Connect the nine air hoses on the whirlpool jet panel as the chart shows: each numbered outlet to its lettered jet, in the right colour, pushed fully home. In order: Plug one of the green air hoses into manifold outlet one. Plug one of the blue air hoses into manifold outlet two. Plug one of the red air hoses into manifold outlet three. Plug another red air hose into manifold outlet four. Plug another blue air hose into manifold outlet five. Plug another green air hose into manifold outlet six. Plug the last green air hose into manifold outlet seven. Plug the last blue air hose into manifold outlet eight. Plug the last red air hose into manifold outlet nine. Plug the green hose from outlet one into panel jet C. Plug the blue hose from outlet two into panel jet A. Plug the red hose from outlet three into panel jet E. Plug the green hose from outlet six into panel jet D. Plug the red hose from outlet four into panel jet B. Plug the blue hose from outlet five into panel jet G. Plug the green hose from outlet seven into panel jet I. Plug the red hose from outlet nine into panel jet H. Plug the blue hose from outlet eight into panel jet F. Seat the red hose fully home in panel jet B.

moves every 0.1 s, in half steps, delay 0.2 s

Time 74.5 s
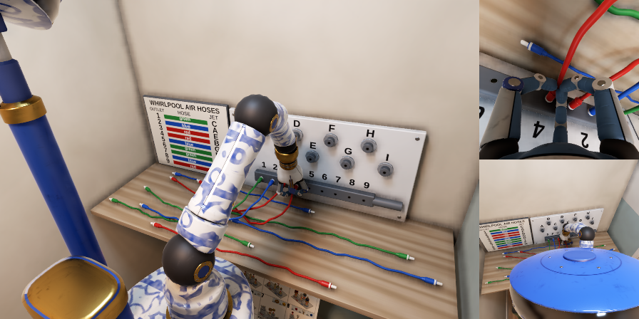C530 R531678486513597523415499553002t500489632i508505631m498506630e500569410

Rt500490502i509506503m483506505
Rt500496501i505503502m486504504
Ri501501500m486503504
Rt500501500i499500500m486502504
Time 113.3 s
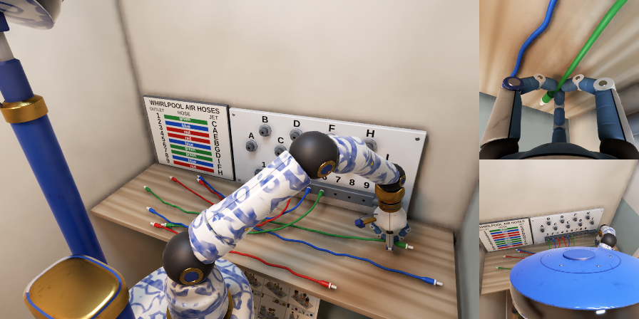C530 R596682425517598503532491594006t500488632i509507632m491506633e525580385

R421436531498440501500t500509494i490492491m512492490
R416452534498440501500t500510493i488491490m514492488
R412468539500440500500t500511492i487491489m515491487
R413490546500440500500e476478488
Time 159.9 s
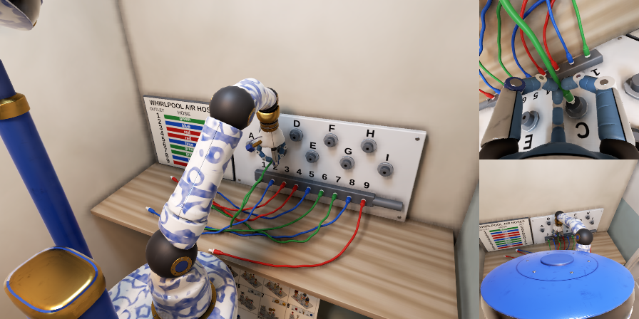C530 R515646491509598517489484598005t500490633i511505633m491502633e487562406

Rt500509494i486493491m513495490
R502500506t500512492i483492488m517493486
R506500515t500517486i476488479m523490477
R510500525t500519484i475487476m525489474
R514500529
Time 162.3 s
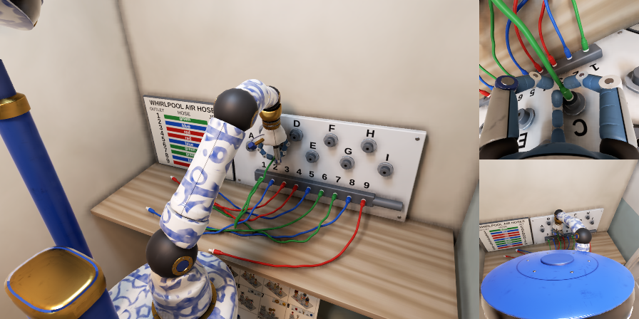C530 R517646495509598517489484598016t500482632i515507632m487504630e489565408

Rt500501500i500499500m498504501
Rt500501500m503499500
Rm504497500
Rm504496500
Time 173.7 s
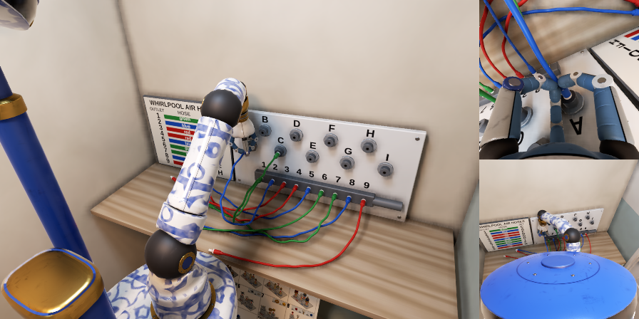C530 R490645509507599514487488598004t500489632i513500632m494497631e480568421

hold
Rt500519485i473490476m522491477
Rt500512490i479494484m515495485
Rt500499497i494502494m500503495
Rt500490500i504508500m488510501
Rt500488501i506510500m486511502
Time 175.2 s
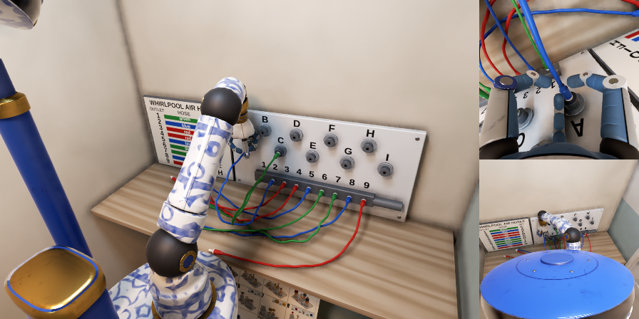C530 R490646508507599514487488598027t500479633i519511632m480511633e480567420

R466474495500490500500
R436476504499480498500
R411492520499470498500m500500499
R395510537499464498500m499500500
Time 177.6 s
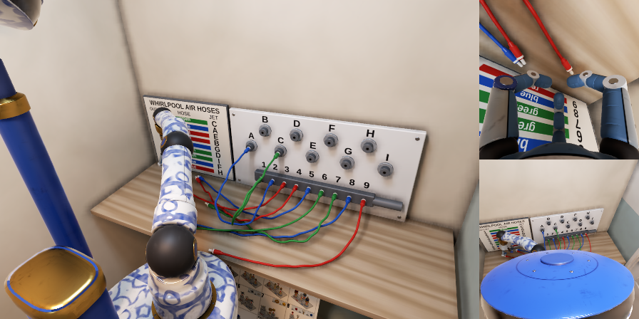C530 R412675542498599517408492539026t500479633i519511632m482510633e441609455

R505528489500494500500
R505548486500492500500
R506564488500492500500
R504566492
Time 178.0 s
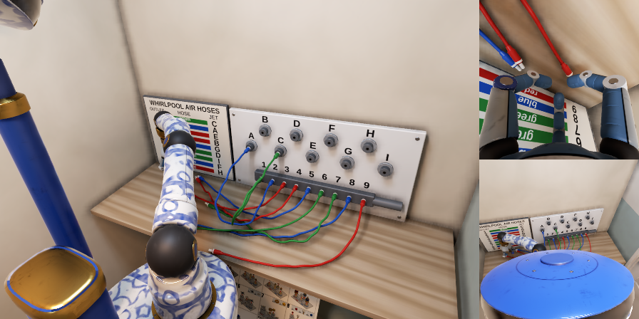C530 R412679540498599517407492536026t500479633i519511632m482510633e443608455

R502556496501498502500
R500538497501498502500
R499524498
R500510500
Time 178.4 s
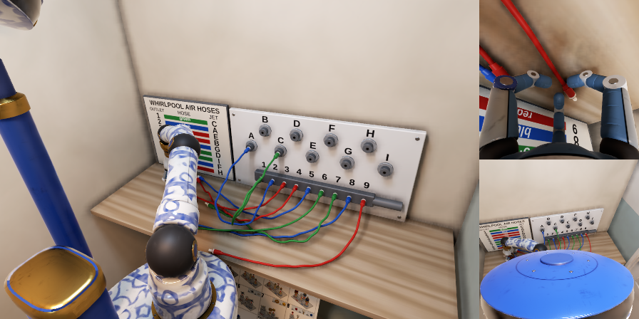C530 R413693539497598517406492533026t500479633i519511632m482510633e446611456

hold
Rt500502500i498499500m503499500
Rt500504500i496498500m504498500
Rm505498500
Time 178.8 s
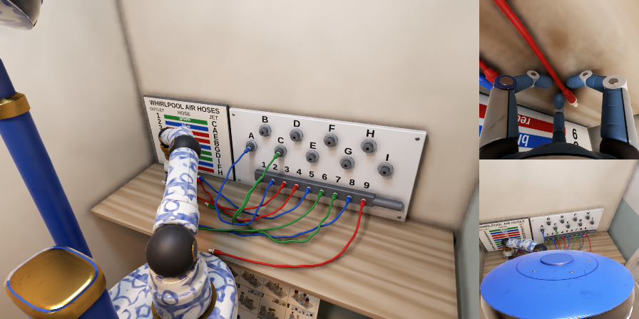C530 R413695539497598517406491532025t500480632i519511632m482510633e446612456

Rt500504501i496498501m505497500
Rt500503501i496498501m504497500
Rt500504501i496498501m505497500
Rt500504500i496497500m505497500
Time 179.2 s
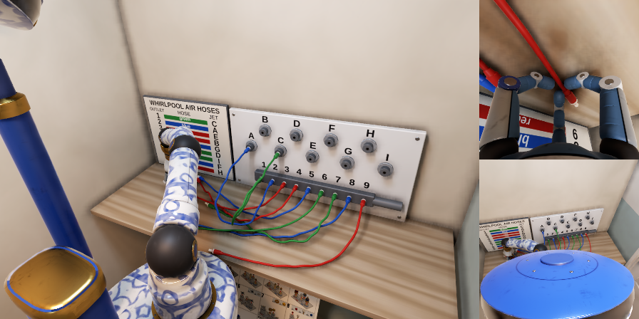C530 R413695539497598517406491532015t500484632i514509632m487507633e446612456

Rt500504500i496497500m505498500
Rt500505499i495497499m505497499
Rt500506499i499499499m506497499
Rt500504499m502499498
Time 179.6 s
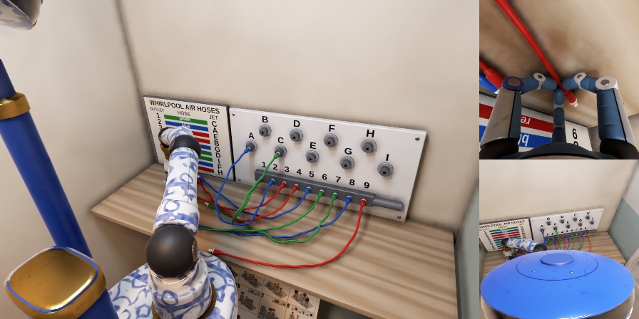C530 R413694539497598517406491532008t500488633i512507634m491505634e446612456

Rt500505496i493496495m508496494
Rt500508494i487492491m512493490
Rt500510492i483490488m516491487
hold
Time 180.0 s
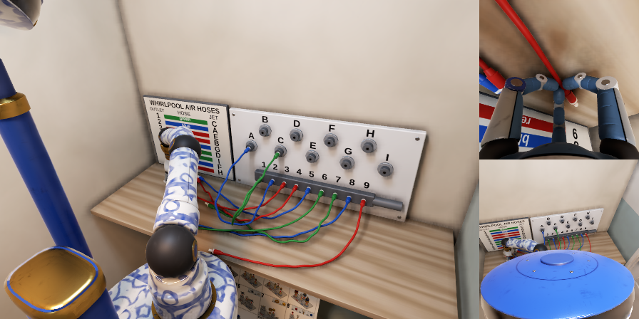C530 R413695539497598517406491532006t500491633i512507633m492505634e446612456

hold
R502484499t500510492m516492487
R501462494500502500500
R500436483500506500500t500509494i485492490m514493489e515454489
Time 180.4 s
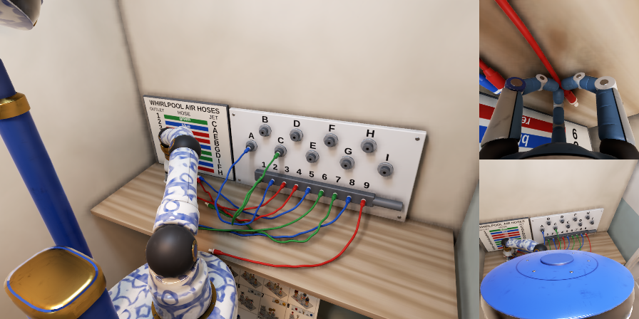C530 R413695539497598517406491532004t500491633i511506633m492503633e446612456

R499420471498510501500t500506496i490495494m510496493
R503414456498514501500t500505496
R505416439498516501500t500507495i489494492m511495492
R510422426498518501500t500508494i487493491m513494490
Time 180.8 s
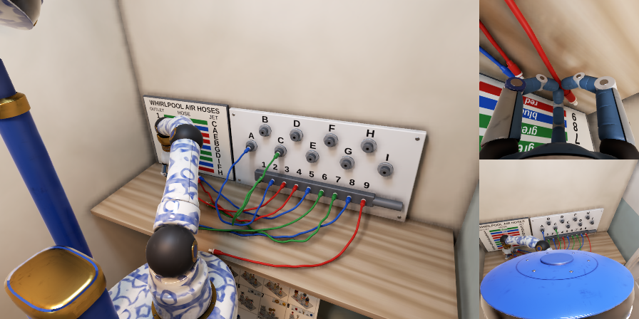C530 R413680534497598518408491538005t500491633i512506633m492503634e449602453

R513432419498518501500t500509493i486493490m514494489
R518440413496516501500t500510493i485492489m515493488
R524446411496516501500t500511492i483491488m516492487
R530452409497516502500
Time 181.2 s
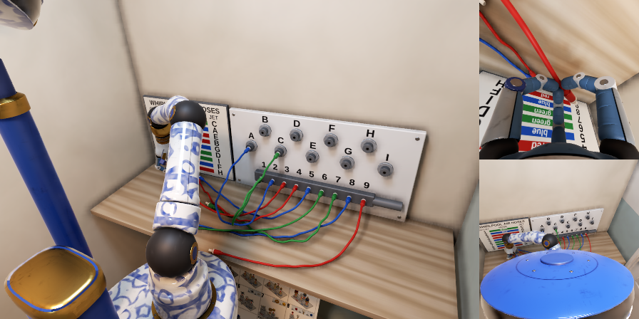C530 R415664518499598518414490549004t500491633i512506633m492503633e455581441

R536456407497518502500e524434421
R542462408496518501500i483491487
R547466411496516501500
R552468412496516501500
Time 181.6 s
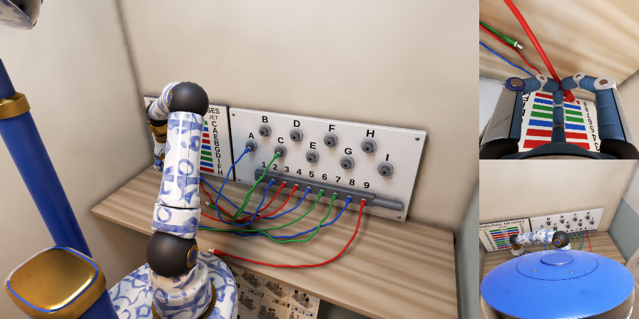C530 R422653498500598518421489560004t500491633i511506633m492503633e461564424

R559470415498518501500
R565474420498518501500
R571478424496516501500
R575480430496516501500
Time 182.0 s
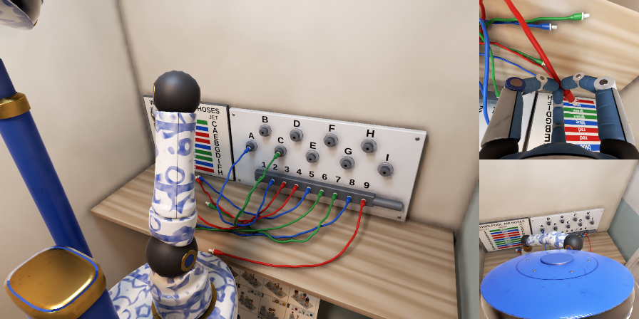C530 R434647479502598518429488570004t500491633i511505633m492503633e460551402

R582480435498518501500
R586482442498518501500
R591484448498516501500
R594486456498516501500
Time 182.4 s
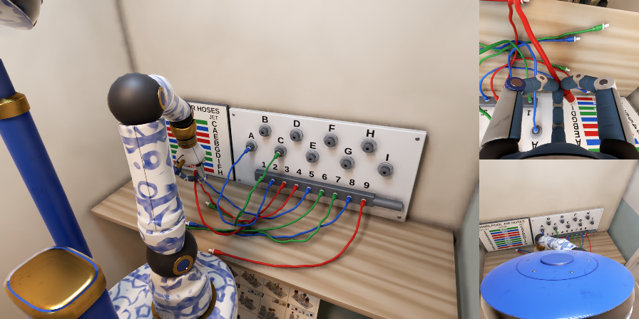C530 R452643464503598517439488578004t500491633i511505633m492502633e447546381

R599488463498518501500
R602490470497518500500
R603492479499516498500
R605494485500516500500
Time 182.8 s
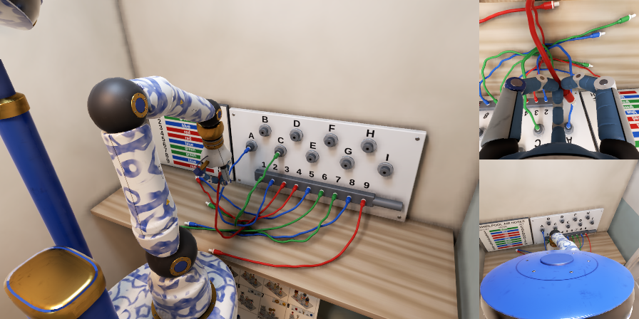C530 R473640454503599516450488585004t500491633i511505633m492502633e441546375

R607494494500518500500
R606498502499518498500m516494487
R607502511500516497500
R606504519502516499500
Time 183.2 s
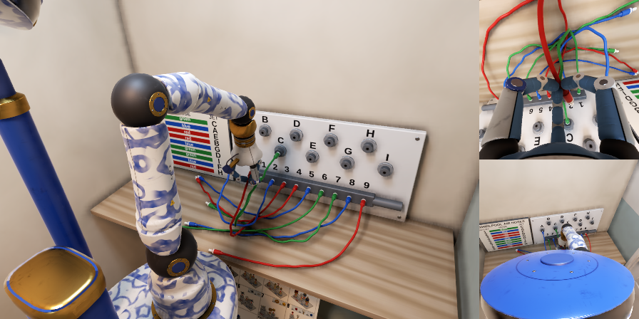C530 R496639452505599516461487591003t500491633i511506633m492501633e449546379

R603506526502518499500
R602512537502518499500
R593516546502516499500e589534537
R580522553502516499500
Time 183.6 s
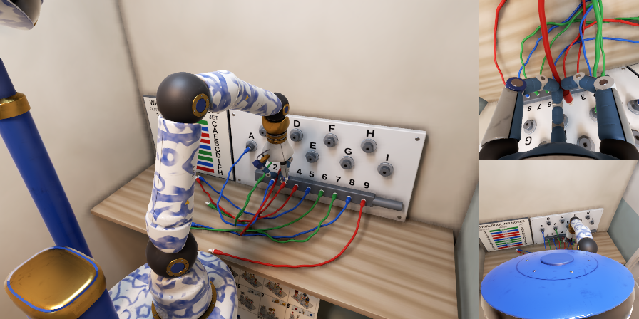C530 R519640457506599515473487595003t500492633i511506633m493501632e467549386

R566526553502516499500
R542524544502514499500
R524516532503512498500
R510508517t500509493i485492489m514496490
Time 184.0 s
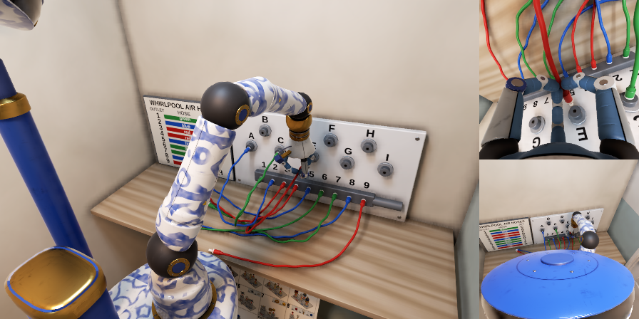C530 R535644466507599515483487598002t500492633i511506633m493500632e484557395

R504502505500502497500t500508494i486493490m512497491
Rt500505496i490495494m508499495
hold
hold
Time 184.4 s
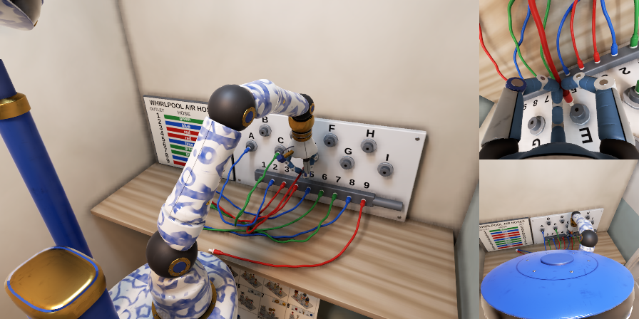C530 R538646470509599515489486598002t500492633i511506633m493500632e487559398

R506498508498496501500
R510496517498492501500
R514498522497490502500
R513498518497490502500
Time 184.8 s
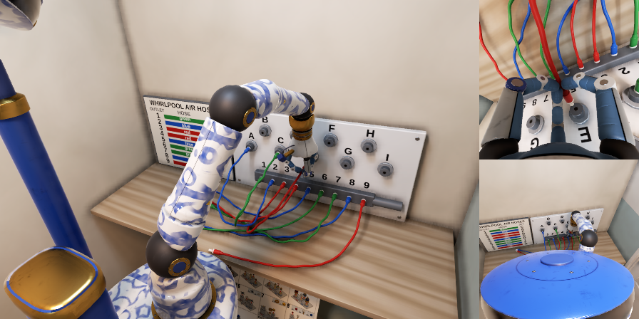C530 R539646472508599514487487598003t500492633i512506634m493500632e488560399

R508498511
hold
R500500500
hold
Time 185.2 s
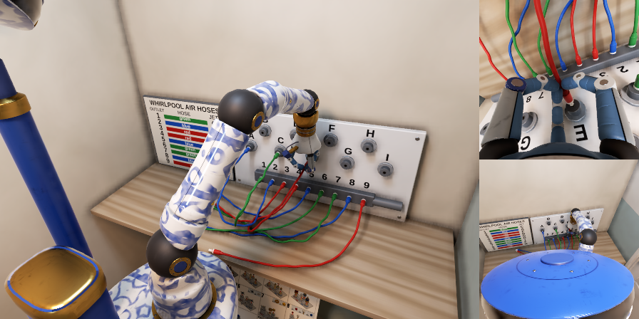C530 R541646475506599513482488598003t500492633i512506634m493500632e492563402

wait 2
R501500502
R504500505
R506500508
R505500511
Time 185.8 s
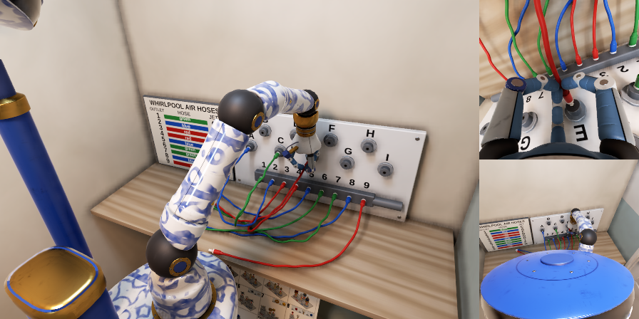C530 R541646475506599513482488598003t500492633i512506634m493500632e492563402

R505500511
Rm509499494
R504500505t500507495i488494492m510498493
Rt500508494i486493491m511497492
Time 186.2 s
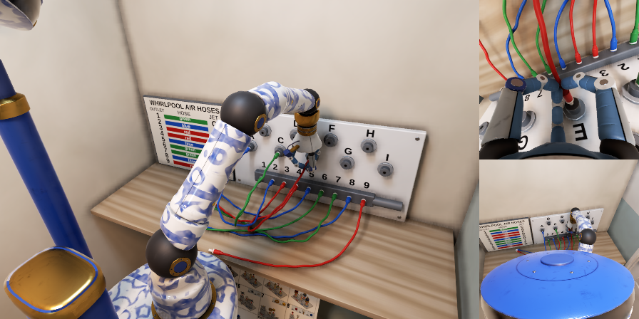C530 R542646477506599513482488598003t500491633i512505634m493500632e493565404

Rt500509494i485493490m513497491
R502498506t500512491i482491486m516495487
R506500515t500517486i475487477m523491478
R512502523t500519484i473486474m524490475
R516502528
R515500531499500498500
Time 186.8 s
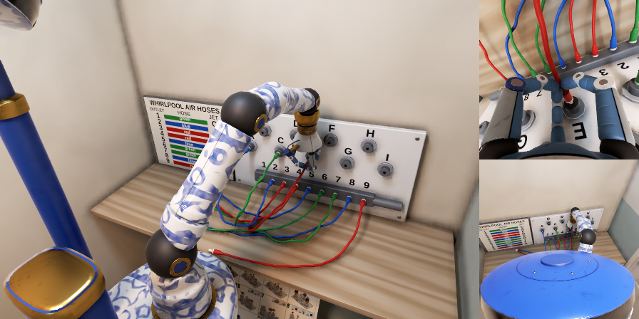C530 R542646478506599513482488598002t500491633i511505633m493500632e493566404

R515500534
R514500532502500499500
R514502529
R510502525
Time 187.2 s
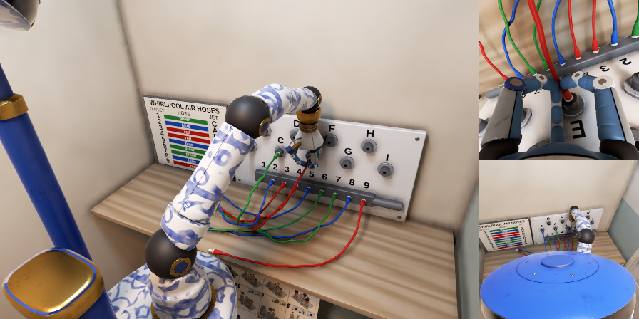C530 R544646481506599512482490598003t500490632i512503633m494498631e496569408

R501502509
R495502496
R498502497
hold
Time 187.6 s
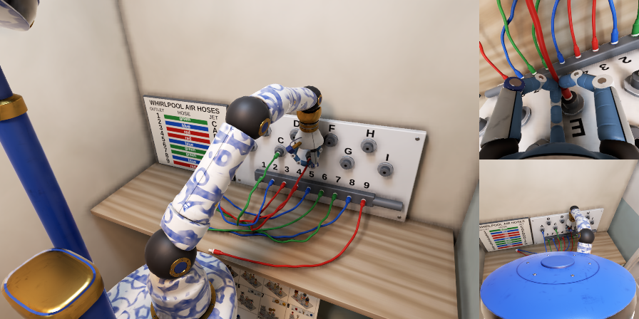C530 R544646481506599512481489598003t500490632i513501633m494497631e495569408

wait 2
Ri473489475m523491476
Rt500512489i479493482m516495484
Rt500499497i493501494m500503496
Rt500489500i504508499m489510501
Rt500488501i506509500m486511502
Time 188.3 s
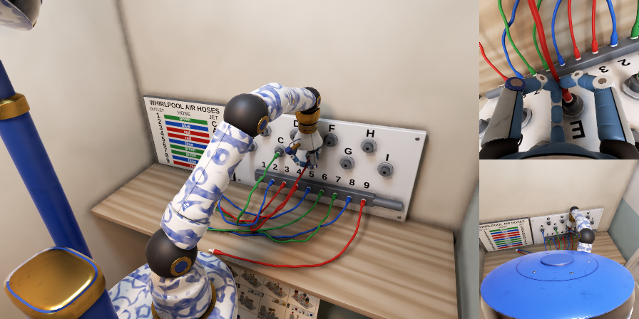C530 R543646480506599513481489598003t500491632i513502633m494498632e494567406

Rt500488502i505510501m486512504
Rt500496501i504504501m490510503
Ri501501500m498504500
Rt500502500i500499500m502500500
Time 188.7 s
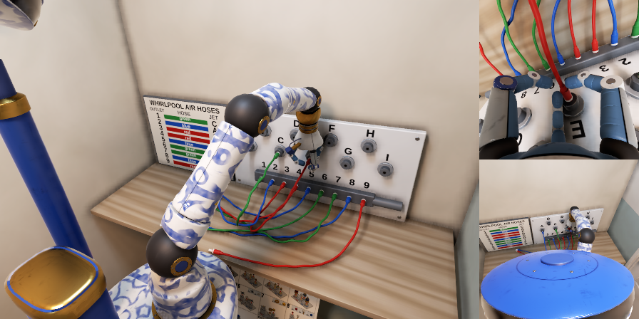C530 R544646480506599513481489598024t500479633i517510632m482508632e495568407

hold
Rm503498500
hold
Rm503499499
R498498497
R491490491
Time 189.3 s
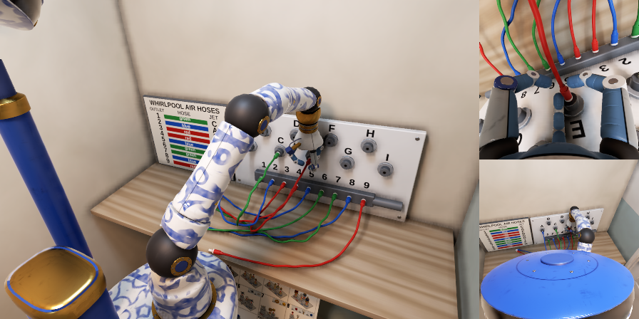C530 R544646480507599513481489598027t500479633i519511633m481510633e495568407

R481480484500498500500
R456474470498486501500
R429476457498472501500
R407484451498464501500m499500500
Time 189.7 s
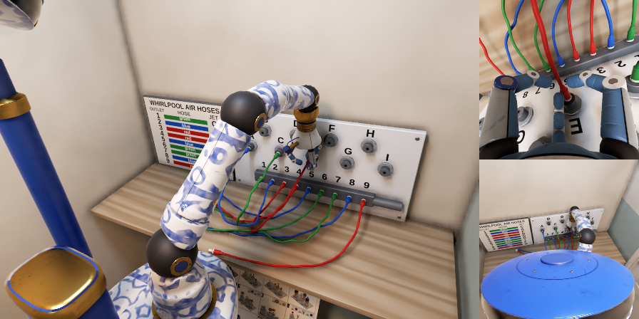C530 R541643478506599513479489597025t500479633i519511633m482510633e493565405

R393496452497458500500
R386506459497456500500
R384512466497456502500
R383518472497456502500
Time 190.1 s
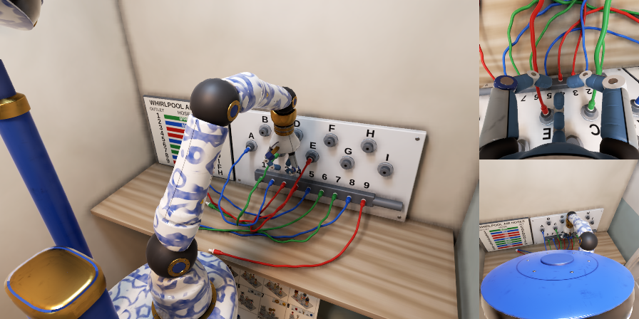C530 R519641468504599513453490587026t500479633i519511633m482510632e480555394

R382522477498454501500
R378524482498454501500
R382526487500456503500
R381530493500456503500
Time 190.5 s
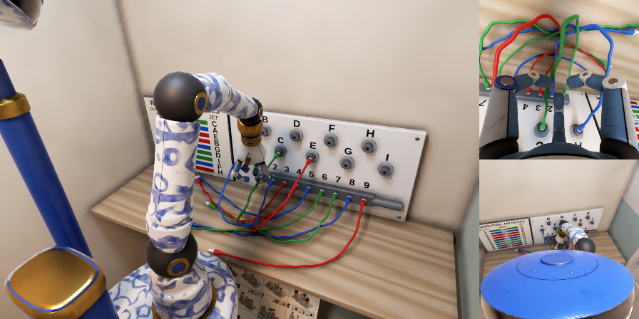C530 R493645462500599513426491567026t500479633i519511633m482510633e465549387

R382532497501454502500
R382532502501454502500
R383534506501454502500
R384538510501454502500
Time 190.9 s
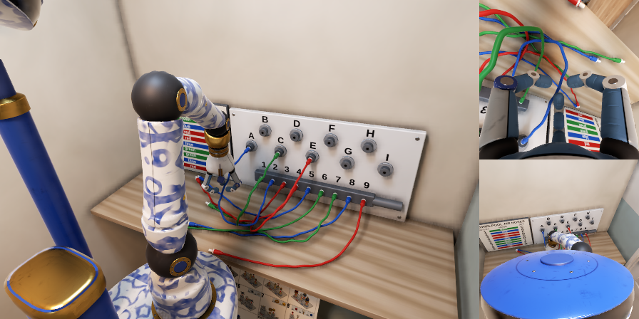C530 R470651461497599513410492542026t500479633i519511633m482510633e456547385

R385540515503456500500e533512545
R388544522504456502500e539518563
R396548527505456504500
R410552526504456502500
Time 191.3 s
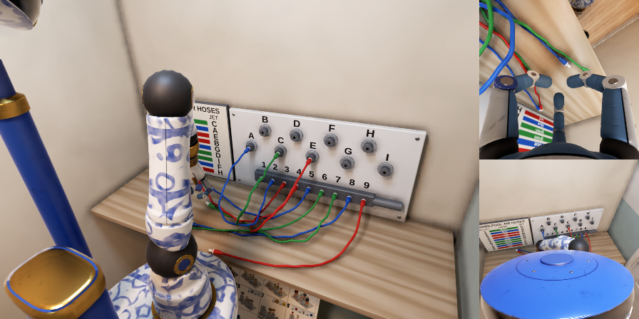C530 R444660463493599511401492509026t500479633i519511633m482510632e459548391

R429550522506458501500
R457542516504468502500
R481530509504480502500
R492514503
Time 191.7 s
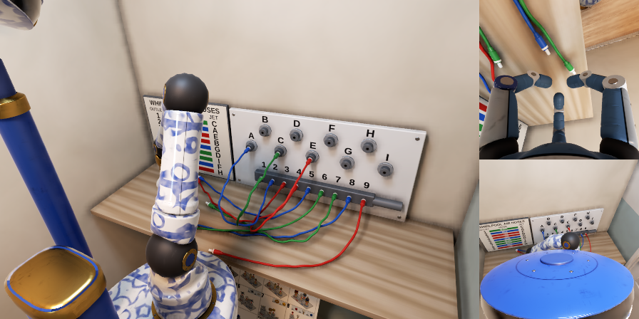C530 R424671468489599511403492476026t500479633i518511633m482510632e463555409

R497504500
R500500500
hold
hold
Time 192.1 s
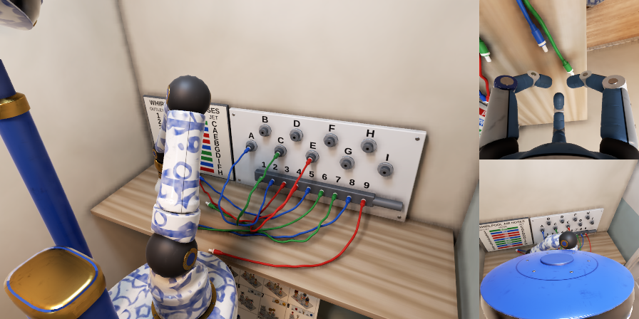C530 R421675469487599511406492467026t500479633i519511633m482510632e464557413

hold
R499514498500488500500
R499530496500478500500
R499550496500470500500
R499566496500466500500
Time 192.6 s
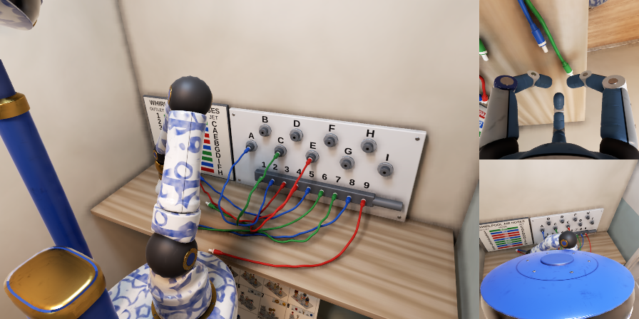C530 R421676469487598511407492464026t500479633i519511633m482510632e464558414

R499564498500474500500
R499554498500486500500
R500538497500494500500
R502522499
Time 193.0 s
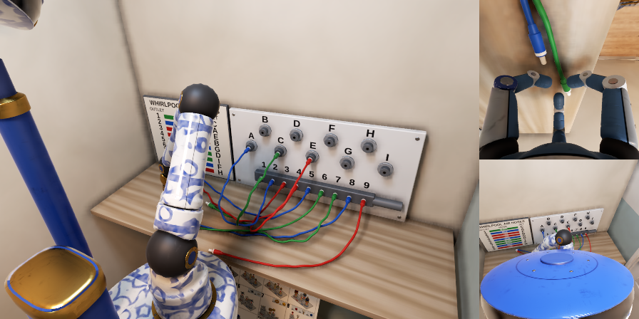C530 R421690468485599507418491443026t500479633i519511633m482510632e467565424

R503510500
R500502500
Rt500499500
Rt500502500i498498500m502499500
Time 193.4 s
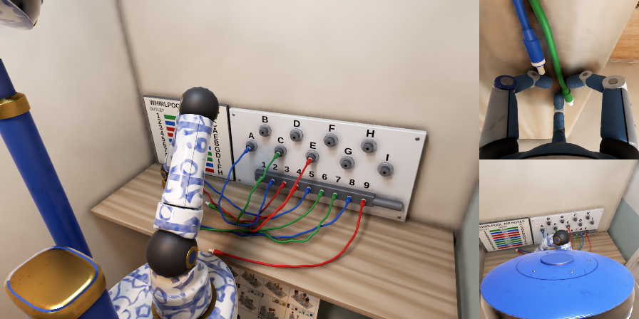C530 R421695468484599507419491442025t500480632i518511632m482510632e466568428

Rt500504500i496498500m504498500
Ri496498500m504498500
Rt500504500i496498500m504498500
Ri496498500m505498500
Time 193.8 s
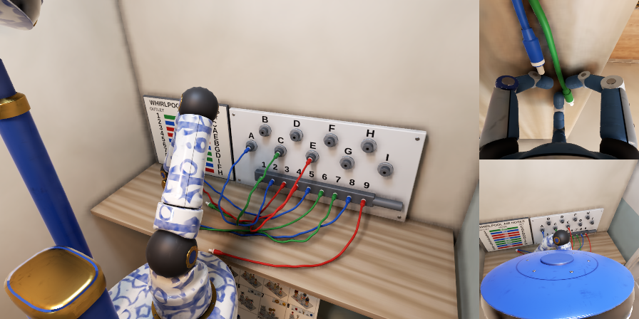C530 R421695468485599507419491442020t500482632i516509632m484509633e466568428

Rt500503500i496498500m505498500
Rt500503501i496497500m505498500
Rt500504501i496497500m505498500
Rt500504500i496497500m505498500
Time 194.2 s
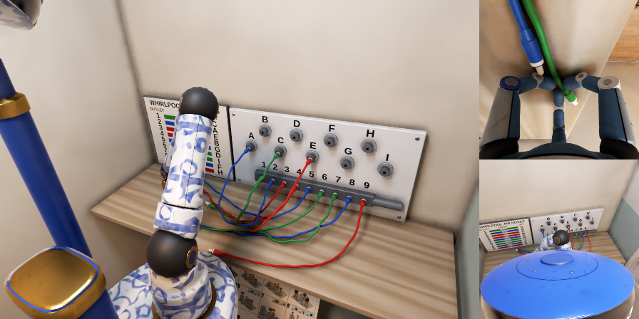C530 R421695468484599507419491442012t500486632i513508633m488506633e466568428

Rt500505499i495497499m505498499
Rt500506499i499499499m506497499
Rt500501499i498499499m502499499
Rt500505496i493495495m507497494
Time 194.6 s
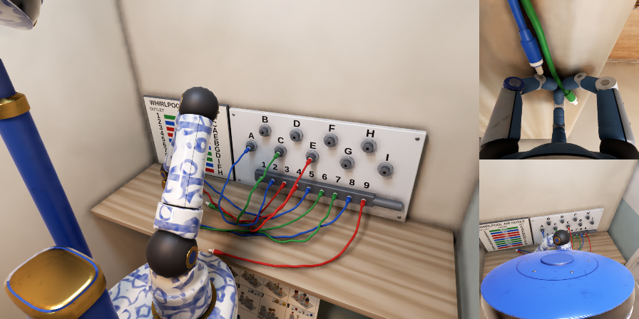C530 R421695468485599507419491442007t500489634i512507634m491505634e466568428

Rt500508494i487492491m512494490
Rt500511492i484490488m515492487
Rm515493488
hold
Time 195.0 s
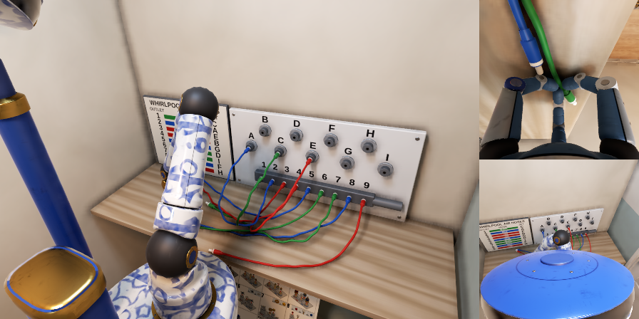C530 R421695468484599507419491442005t500491632i512507633m492503633e466568428

hold
R502484499i484491488
R502462496500502500500t500510493m516493488
R505436486500512500500
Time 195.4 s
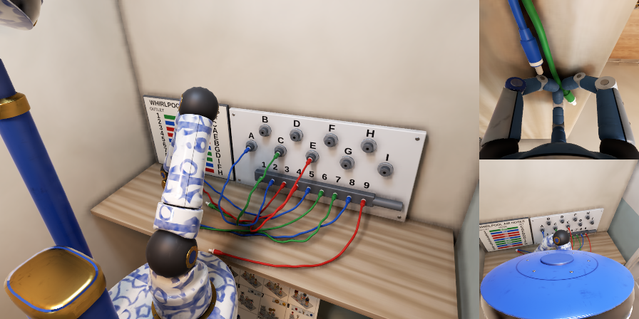C530 R421695468484599507419491442004t500492632i512506633m492502633e466568428

R511418475497524500500
R521408465496532498500
R531408458494538499500
R545412453494542499500
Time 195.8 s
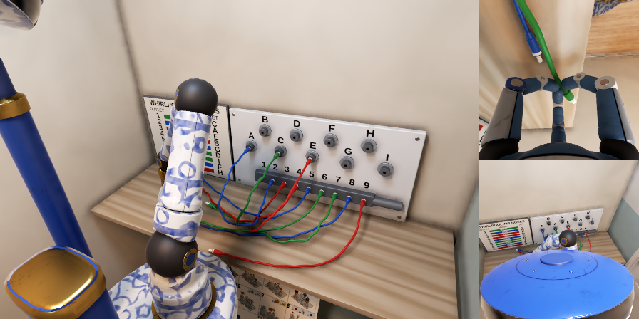C530 R423679464486599509412491453003t500492632i512506633m493502633e467560417

R557418453494542499500
R567426456494542499500
R572432463494542499500e338492403
R574434473496540501500e389508443
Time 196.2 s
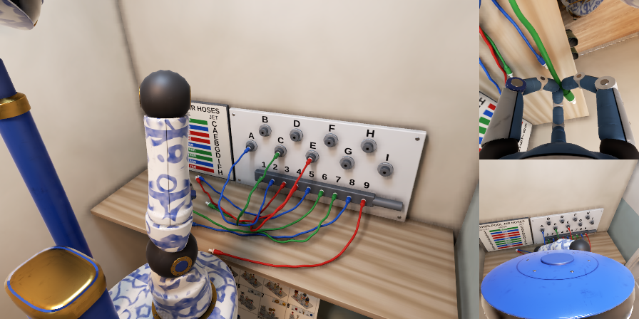C530 R435660454490599510402492483003t500492632i512506633m493502633e458548389

R586434482498540501500e436510467
R593440489497542500500e470506490
R595444495497542500500e495502506
R598448503497540500500e515498517
